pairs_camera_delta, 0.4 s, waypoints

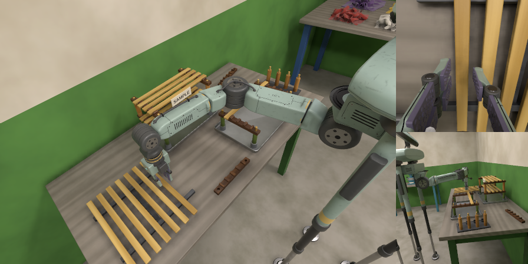R -137 184 847, 10 68 72, -70 57 -44, 30. Base. Camera 1552, -10 -68 -73

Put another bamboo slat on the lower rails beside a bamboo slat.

position x=+3 y=+21 z=+23 rotation rx=+0.0 ry=+0.0 rz=+0.1 | base forward=+0 left=+0 turn_left=+0.0
